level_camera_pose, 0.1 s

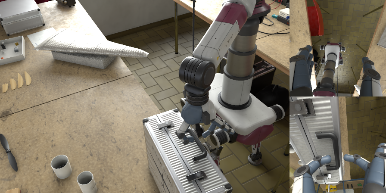R 106 655 566, 3 99 -10, 94 0 33, 29, tips 0 -25 129, 23 101 131, 0 22 131, -23 101 131. L 549 461 865, 0 100 0, -91 0 -41, 126, tips 0 76 145, 23 -74 147, 0 -74 147, -23 -74 147. Camera 948, -6 64 77, 100 9 0
R526664391503599490594500533029t500500500i500500500m500500500r500500500 L637615466500600500409500459126t500500500i500500500m500500500r500500500

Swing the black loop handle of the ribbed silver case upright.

R526667391504599490594500533025t500502500i500502498m500498500r500502498
